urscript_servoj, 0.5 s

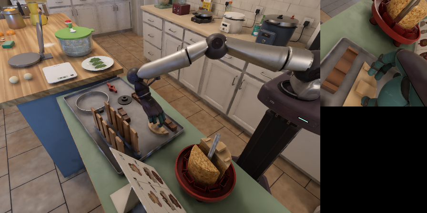R joints 53 87 36 33 -14 94 -131, 505 -341 923, -7 -1 -100, -11 99 0, 38, tips 15 20 125, 24 74 125, 6 74 125, -10 40 66, -22 39 60. Torso joints 830. Base. Camera 852 142 1536, -45 -60 -66, -82 58 4
servoj([0.9174, 1.5116, 0.6303, 0.5750, -0.2404, 1.6441, -2.2936])
rq_move(153)
set_thumb([0.015, 0.020, 0.125])
set_index([0.024, 0.074, 0.125])
set_middle([0.006, 0.074, 0.125])
set_ring([-0.010, 0.040, 0.066])
set_little([-0.022, 0.039, 0.060])
set_torso([0.830])
set_base([0.000, 0.000, 0.0000])

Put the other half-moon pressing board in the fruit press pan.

servoj([0.9105, 1.5245, 0.6291, 0.5648, -0.2406, 1.6387, -2.2945])
rq_move(152)
set_ring([-0.010, 0.041, 0.066])
set_base([0.000, 0.000, -0.0001])
